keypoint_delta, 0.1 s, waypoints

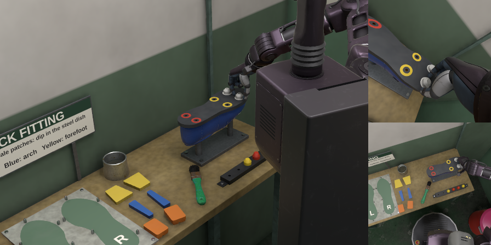R 129 798 1520, 1 100 0, -67 1 74, 18, tips 13 18 104, 13 61 106, 5 37 62, -8 34 54, -18 33 48. Base. Camera 959, -2 50 86, 100 5 0

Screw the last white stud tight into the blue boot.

R501500502496501514500500486t500507500i500491500m500500499r500500501l500500502 B500500500
